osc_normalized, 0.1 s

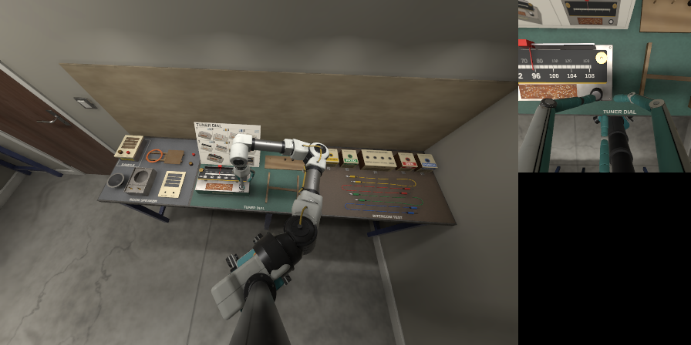R 425 -208 162, 0 0 -100, -93 -38 0, 41, tips 0 -27 199, 23 14 199, -24 13 199. Base. Head -35 62. Camera 35 -45 1079, 38 -26 -89, -57 -82 0

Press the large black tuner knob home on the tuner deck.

[-0.044, -0.045, 0.084, 0.000, 0.000, 0.000, 0.52, 0.000, 0.000, 0.000, 0.000, 0.000, 0.000, 0.000, 0.000, 0.000, 0.000, 0.000, 0.000, 0.000, 0.000]
